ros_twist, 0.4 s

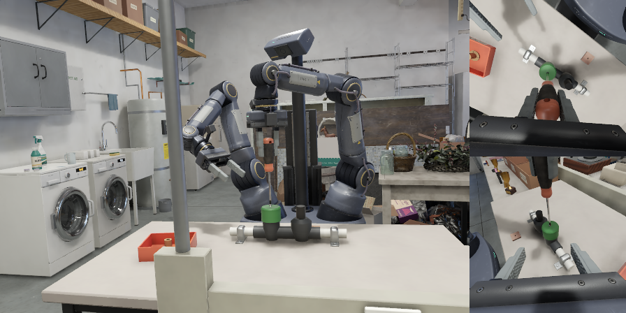R 353 -196 189, 38 76 -53, 90 -45 0, 77. L 420 -70 265, 0 0 -100, -46 89 -1, 32. Base. Camera 1521 81 373, -97 -22 -10, -22 97 -5

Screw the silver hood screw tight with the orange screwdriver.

right_twist: {linear: {x: 0.000, y: 0.000, z: 0.000}, angular: {x: 0.00, y: 0.00, z: 0.00}}
right_gripper: {position: 0.077}
left_twist: {linear: {x: 0.002, y: 0.008, z: 0.000}, angular: {x: 0.01, y: 0.01, z: -2.08}}
left_gripper: {position: 0.024}
cmd_vel: {linear: {x: 0.000, y: 0.000}, angular: {z: 0.000}}
